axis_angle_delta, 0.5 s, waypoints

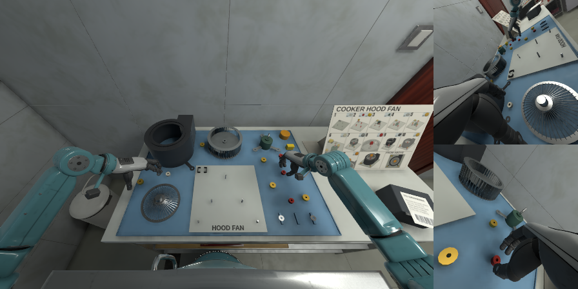R 477 -311 842, 0 0 -100, 98 20 0, 30, tips 15 24 124, 24 69 126, 6 69 125. L 398 274 904, 0 0 -100, -62 78 0, 96, tips 15 12 123, 21 -106 124, 4 -106 125. Base. Head 0 49. Camera 132 0 1405, 66 0 -75, 0 -100 0

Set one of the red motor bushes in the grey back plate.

right position: 0.0 0.0 -1.1; rotation: -0.05 -0.02 1.00 0.5; gripper: 2.4; thumb: 0.0 0.3 0.0; index: 0.0 -0.5 0.0; middle: 0.0 -0.3 0.0
left position: 0.0 0.0 -0.1
base: 0.0 0.0 0.0
head: -0.2 0.1
